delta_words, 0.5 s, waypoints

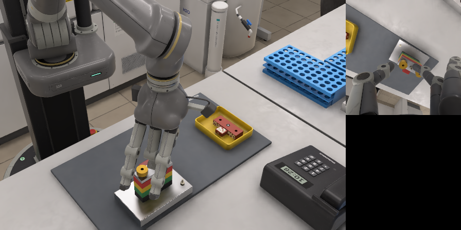R -9 628 624, 1 100 0, -38 0 -93, 46, tips 0 -35 176, 30 118 163, 0 34 178, -30 121 160. Base. Camera 769, 1 65 76, 100 -2 0

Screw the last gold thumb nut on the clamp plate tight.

R left 24 up 53 away 23 tipnear 10 cw 12 tipright 10 open 54t500473500i500507493m500527500r500504497 B500500500
